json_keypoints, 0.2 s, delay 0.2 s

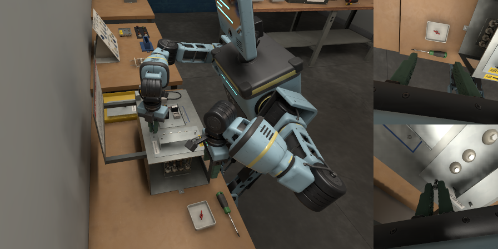R 504 60 1004, -1 0 -100, -84 54 0, 10. L 370 364 1094, 0 -1 -100, -1 -100 1, 64. Base. Camera 618 822 1715, -24 -71 -66, -96 27 6
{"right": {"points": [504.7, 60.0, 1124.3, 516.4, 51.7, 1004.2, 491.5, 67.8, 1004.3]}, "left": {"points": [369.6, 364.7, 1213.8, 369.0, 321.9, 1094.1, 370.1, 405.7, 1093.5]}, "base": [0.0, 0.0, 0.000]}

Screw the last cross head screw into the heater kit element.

{"right": {"points": [505.3, 60.8, 1121.4, 513.0, 55.1, 1001.4, 496.2, 65.9, 1001.5]}, "left": {"points": [369.6, 364.9, 1213.6, 368.9, 322.1, 1093.9, 370.1, 405.9, 1093.3]}, "base": [0.1, 0.1, 0.000]}
